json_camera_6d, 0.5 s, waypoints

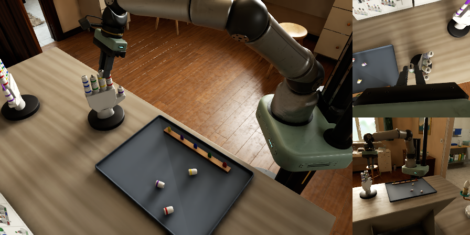R -231 -145 843, -30 83 46, -67 -53 52, 18. Base. Camera 743, 1 -70 -71
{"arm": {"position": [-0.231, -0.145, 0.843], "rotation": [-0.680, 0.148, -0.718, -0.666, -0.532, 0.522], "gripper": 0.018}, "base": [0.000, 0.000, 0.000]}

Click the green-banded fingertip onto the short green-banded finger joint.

{"arm": {"position": [-0.277, -0.166, 0.868], "rotation": [-0.606, -0.237, -0.759, -0.514, -0.612, 0.601], "gripper": 0.000}, "base": [0.000, 0.000, 0.000]}
